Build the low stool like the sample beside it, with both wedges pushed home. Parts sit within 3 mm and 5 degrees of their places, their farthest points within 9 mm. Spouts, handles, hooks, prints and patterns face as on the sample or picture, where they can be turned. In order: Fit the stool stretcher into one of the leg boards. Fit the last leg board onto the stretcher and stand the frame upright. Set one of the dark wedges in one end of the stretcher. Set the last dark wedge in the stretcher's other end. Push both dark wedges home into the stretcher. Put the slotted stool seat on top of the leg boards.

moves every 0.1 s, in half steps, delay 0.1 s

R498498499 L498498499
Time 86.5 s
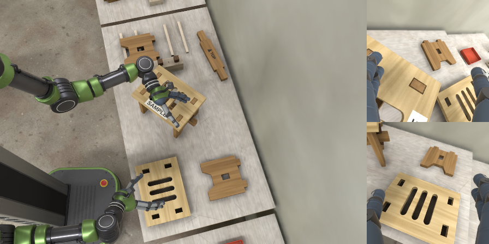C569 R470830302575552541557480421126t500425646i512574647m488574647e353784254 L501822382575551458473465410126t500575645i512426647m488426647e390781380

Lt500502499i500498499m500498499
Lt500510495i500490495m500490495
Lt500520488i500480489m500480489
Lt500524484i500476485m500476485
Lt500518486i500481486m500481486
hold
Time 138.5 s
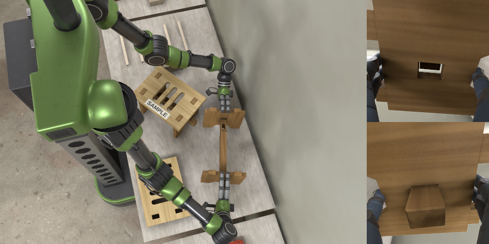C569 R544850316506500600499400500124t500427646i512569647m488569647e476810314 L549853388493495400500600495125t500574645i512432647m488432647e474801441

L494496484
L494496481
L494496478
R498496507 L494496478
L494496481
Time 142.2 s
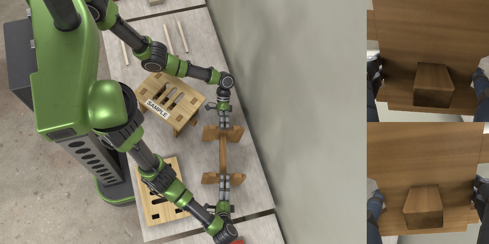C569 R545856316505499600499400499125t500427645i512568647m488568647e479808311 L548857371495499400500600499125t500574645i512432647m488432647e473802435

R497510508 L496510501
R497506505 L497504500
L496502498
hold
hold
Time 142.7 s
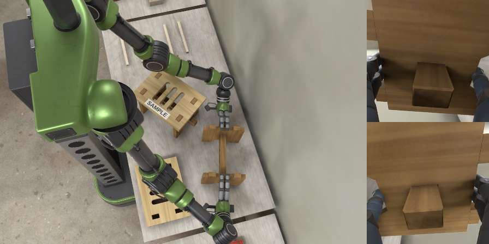C569 R545858316505499600499400499125t500427645i512568647m488568647e480808311 L548858371495499400500600499125t500574645i512432647m488432647e475801435

hold
R497500505499500498500t500519505i500485503m500486503 L494502500t500482505i500514503m500515503
Rt500499500i500500501m500500501 Lt500501500i500501500m500501500
Rt500498500i500501500m500501500 Lt500502500i500499500m500499500
Rt500497500i500502501m500502501 Lt500503500i500498501m500498501
Rt500497499i500502500m500502500 Lt500503499i500497501m500497501
R497500503t500496497i500506498m500506498 Lt500504498i500495499m500495499
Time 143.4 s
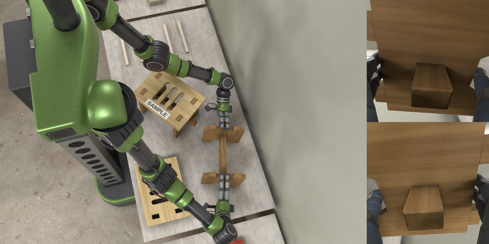C569 R545858317505499600499400499126t500423645i512572646m488572647e480808311 L548859371495499400500600499126t500577645i512427646m488427646e475800435

Ri500506498m500506498 Lt500502498i500495498m500495498
Rt500499499i500504498m500504498 Lt500500499i500497498
Rt500501501 Lt500499500m500498499
hold
hold
hold
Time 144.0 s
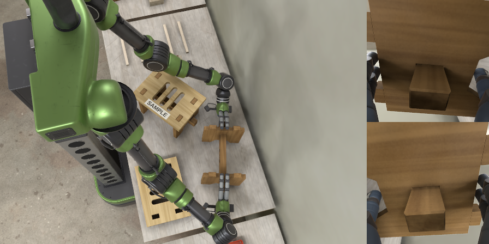C569 R545859317505499600499400499126t500421644i512578644m488577644e480808311 L548859371495498400500600498126t500579643i512422644m488422645e475800435

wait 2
R497498500 L497498503
R498498494 L498498507
R497498484 L497498518
R496496471 L499496533
R496494456 L501494550
R497490439 L501492568500498500500
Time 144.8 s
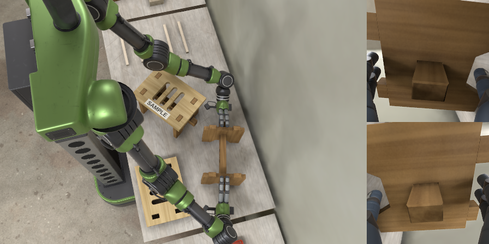C569 R545859312505499600499400499126t500421644i512578644m488577644e481807308 L548858375495498400500600498126t500579643i512422644m488422645e475801436

R506480431498502501500 L501486584500494503500
R520466438498504504500 L501478592498490507500
R538450459497510505500 L502468591498482513500
R561432484497514508500 L501460587496474520500
R576418505495520510500 L500454579494468524500
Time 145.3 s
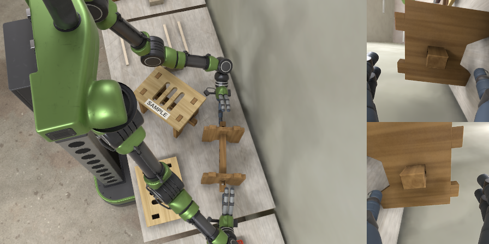C569 R551851301510501599502400501126t500421644i512578644m488577644e487803301 L549854393505498400493600498126t500579643i512422644m488422645e468804443

R585410522496522511500 L498452574492466528500
R586408532496528514500 L497454566492464528500
R585408537499532517500 L496458559491464529500
R576412542499536520500 L495460555491464529500
R568418547500538521500 L492462552491466532500
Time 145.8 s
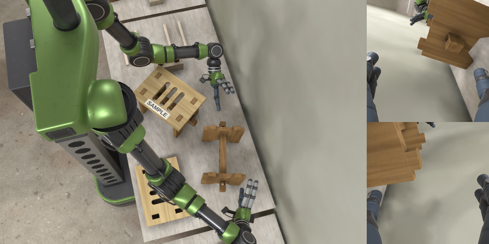C569 R570832307529506595513401502126t500421644i512578644m488577644e487804306 L550845408532497405474596488126t500579643i512422644m488422645e454810445

R554426553501538523500 L491464548491466532500
R543432558501540523500 L490468543491466532500
R531442563503540524500 L489470539491466532500
R519452568503540524500 L486472536491466532500
R511460570505540524500 L483474533491468532500
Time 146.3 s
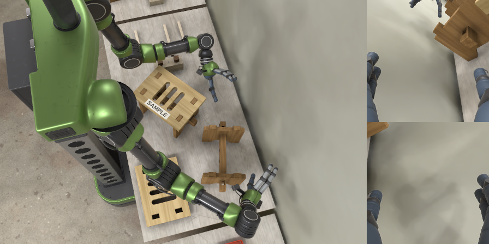C569 R580819319554514583531405496126t500421644i512578644m488577644e482808315 L549838417555502416457586474126t500579643i512422644m488422645e443813444

R502466575507540526500 L484476530491468532500
R496472578508538528500 L483476526492468533500
R490478583508536528500 L483478523492468533500
R485482587508536528500 L481478521492468533500
R481486591508536528500 L482480519491468532500
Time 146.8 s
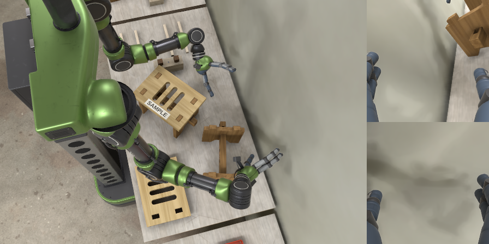C569 R580814335571523566546413481126t500421644i512578644m488577644e472812325 L546834423571513431445572457126t500579643i512422644m488422645e433814442

R479488595509536529500 L480482517492468533500
R477492599511534531500 L478484514490468535500
R474494602511534531500 L476484513490468535500
R471498604511534531500 L477486510490468535500
R468500607510532533500 L477486510492468533500
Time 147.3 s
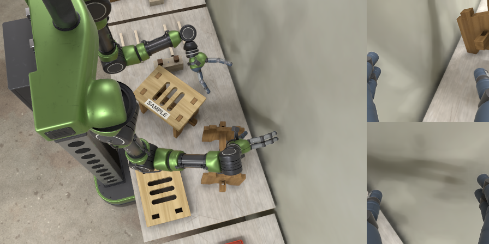C569 R576812356580536548556427462126t500421644i512578644m488577644e463814332 L542831426580529448442554439126t500579643i512422644m488422645e426814439

R468502610510532533500 L477486510492470533500
R467504611510530533500 L475486508492470533500
R465508612510530533500 L474488507490468535500
R461512613512528535500 L474488507492468533500
R459512612512528535500 L473490505492468533500
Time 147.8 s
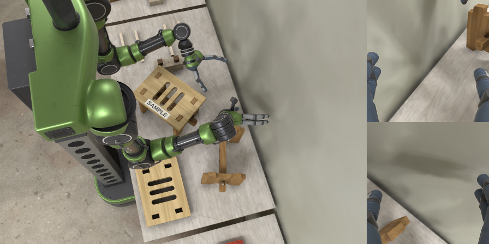C569 R569814380578553533561445443126t500421644i512578644m488577644e461814334 L537828429581547465446535423126t500579643i512422644m488422645e420814438

R455514610512528538500 L473490505492468533500
R454516609512528538500 L471490504493468535500
R450520604510526539500 L470490505493468535500
R447522601510526539500 L469490503493468535500
R445522593509524537500 L469492503492468533500
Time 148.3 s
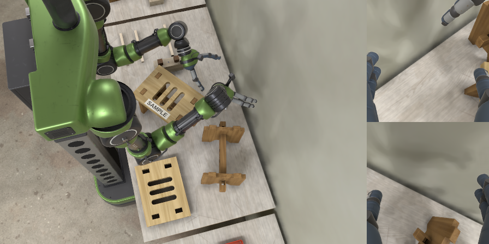C569 R559819403566571522560467427126t500421644i512578644m488577644e466813340 L531827430573566481460518410126t500579643i512422644m488422645e418814437

R448520580509520535500 L469492503492468533500
R455518561508516528500 L469492503492468533500
R466512543507512520500 L469490503495466534500
R478508524503506513500 L470490505495466534500
R488502510 L469490503495466534500
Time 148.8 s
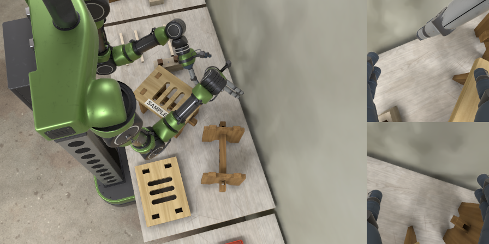C569 R551823416554582519556482419126t500421644i512578644m488577644e469812344 L524826432557582493480506402126t500579643i512422644m488422645e418814438

L467492505495466534500
L467492505493466532500
L466492506495466531500
L466490506495464531500
L467490508496466530500
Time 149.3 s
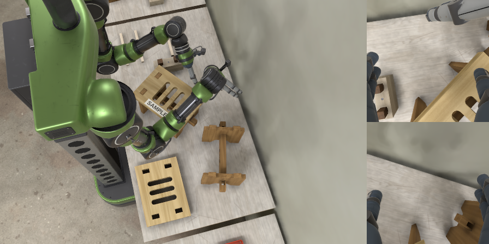C569 R550823416553583519556483419126t500421644i512578644m488577644e469812344 L517824433537593502505500400126t500579643i512422644m488422645e421814439

L468492509498468528500
L474494507497474524500
L480494504499482517500
L489496502498490510500
L493498501
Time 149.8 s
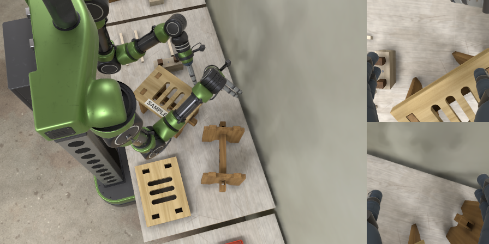C569 R550823416553583519556483419126t500421644i512578644m488577644e469812344 L512823435521598505522500403126t500579643i512422644m488422645e423814439

hold
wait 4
R500500497 L500500497
R502502496
L500500497
hold
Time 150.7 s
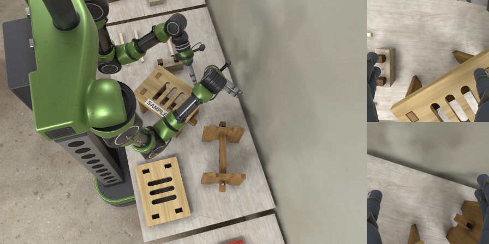C569 R550823416553583519556483419126t500421644i512578644m488577644e469812344 L512824435520598505523500403126t500579643i512422644m488422645e423814439

hold
hold
B495503500
B486508500
B475514500
B465519500
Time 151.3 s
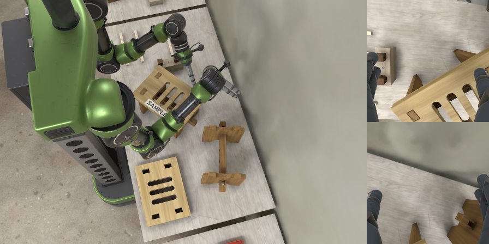C569 R546824417552583519556483419126t500421644i512578644m488577644e463812346 L507824436520598505523500403126t500579643i512422644m488422645e417814441

B456524499
B449528499
B445530499
B442531500
B441532500
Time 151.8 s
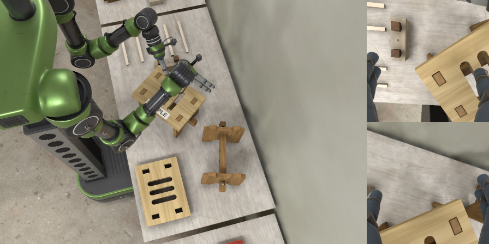C569 R515823425553583519556483419126t500421644i512578644m488577644e433812353 L476823443520598505523500403126t500579643i512422644m488422645e388814448

B442532500
B445531499
B449528499
B456524500
B464520500
